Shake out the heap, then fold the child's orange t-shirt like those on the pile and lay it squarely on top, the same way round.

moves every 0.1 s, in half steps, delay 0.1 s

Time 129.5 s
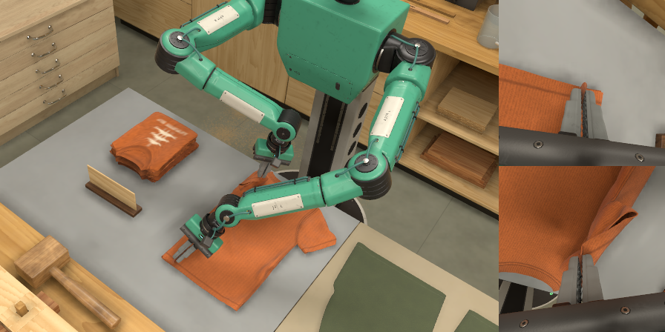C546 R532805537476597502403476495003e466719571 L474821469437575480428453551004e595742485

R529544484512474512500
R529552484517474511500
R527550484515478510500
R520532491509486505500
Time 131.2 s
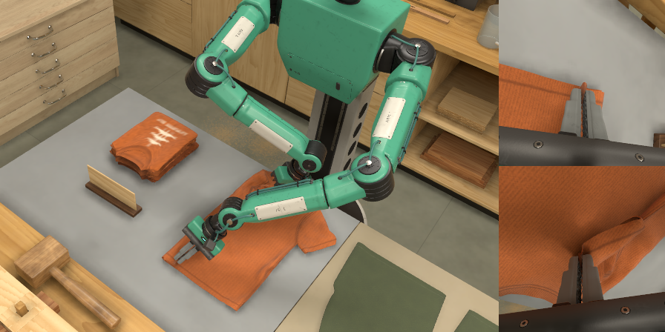C546 R543819529458590510413464465003e490727556 L475821468435574481429450550004e597743485

R512502488503498508500 L506500499503500505500
R512502490503498508500 L506500499
R507500493 L504500503502498502500
L501498504
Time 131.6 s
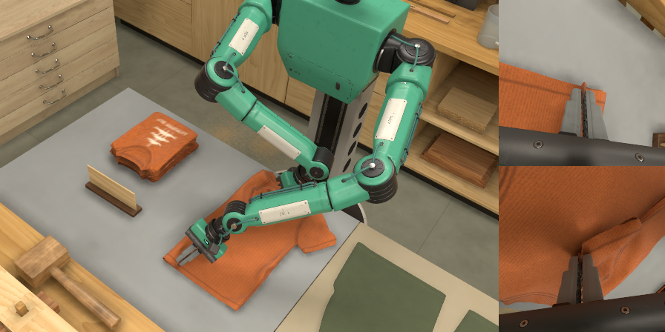C546 R545820526454588511416460464003e496728553 L476822468433572482430447549004e599744484

R500498502500500500500
R499498504
hold
hold
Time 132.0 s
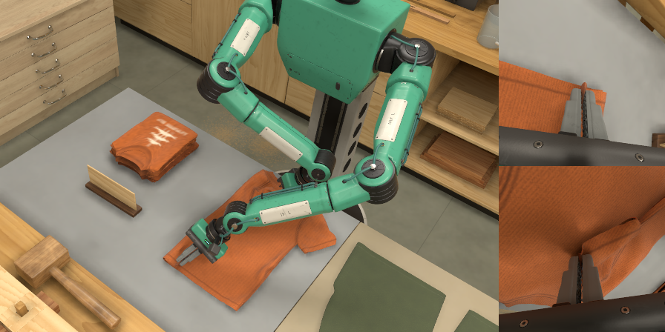C546 R545820525452587512416459464003e497729553 L476822468433572482430447548004e599745484

R502504500 L502496502500500500508
R502510500500500500519 L502496502500500500516
R504508501 L502496502
R508498499500500500508 L506494501
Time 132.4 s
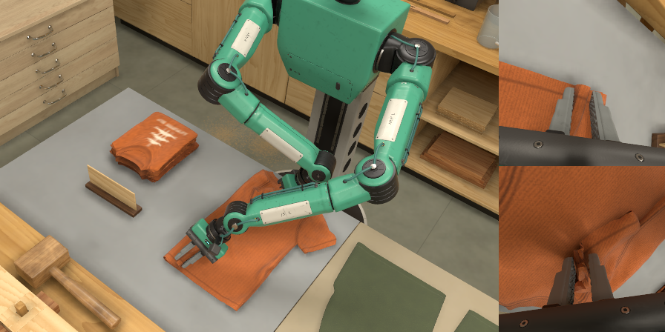C546 R546821525452587512416459464017e498729553 L477822467433572482430447548020e599745484

R517486496 L518488499
R523476493500500502503 L529482496498500500504
R529472492 L535478495
R529474494498502500500 L537478497498502498508
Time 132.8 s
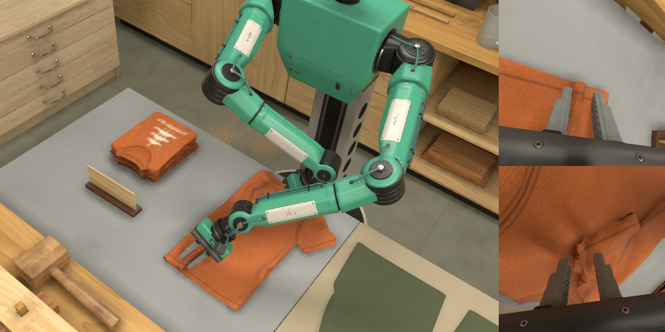C546 R550818523452587512417459464028e501729552 L481819466433572482430447549024e603744482

R521476493491510495500 L546470493496502489500e525464483
R515478492483518491505 L559462484489502478507e523444481
R513480494479522489500 L563458481486502472500e523436483
R515480494479522489500 L566460479486502472504e520444487
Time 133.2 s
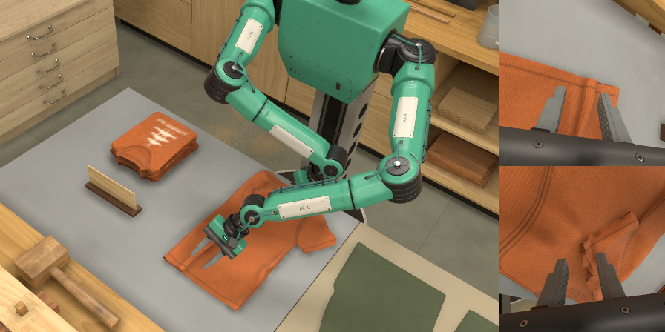C546 R554814521456589509412459475033e502727551 L492813463440577479426457552039e611736478

R515478492479524489500 L569476468488500474500e526456490
R515478492481524489505 L573494456489500476504e527470492
R513480492481524489500 L572506450491500478500e527484494
R514480490479524489500 L573508444489500480504e523482495
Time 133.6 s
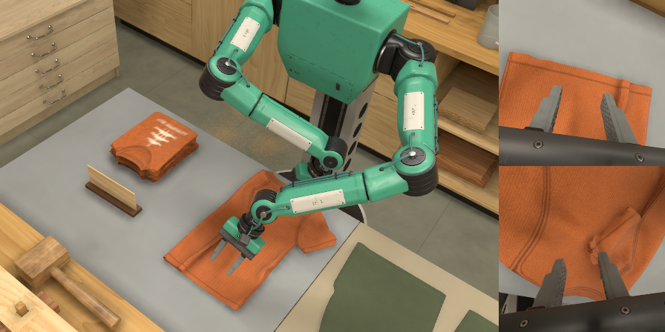C546 R558810519465593503407465496038e498726552 L507810455455585472420476556047e617726476

R515480492479522491500 L571510446489502480500
R516484490481524491503 L568508449491502480500
R521494483485526492500 L543506470
R526502472487528492500 L516500490499498496500
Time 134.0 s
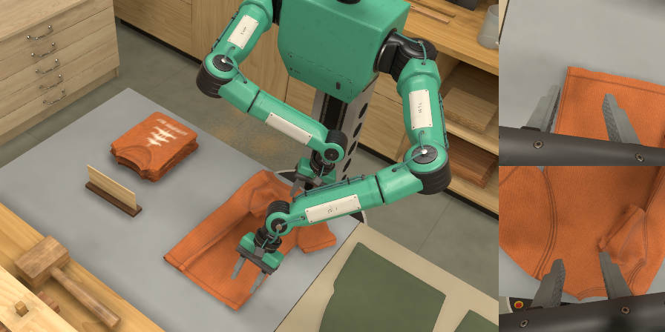C546 R561806517470595496405471515041e496724553 L519812445465587467419489558051e623723475

R531508470489530492500 L500498502
R531508470489530492500
R531508470489530492500
R531508470489530492503
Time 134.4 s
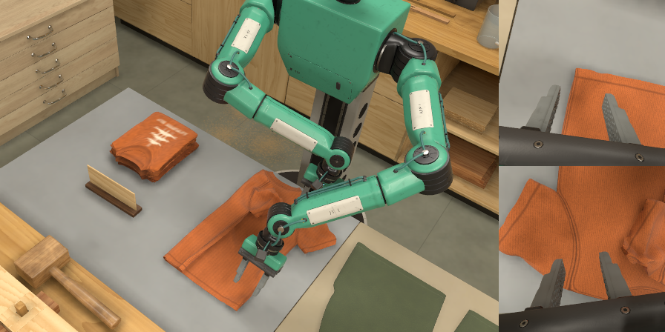C546 R567808510475597493411479540041e500727552 L522812443467588466418491557051e624723475

R533508470489528492500
R531506468489530494500
R531508468489530494500
R531508468489530492500
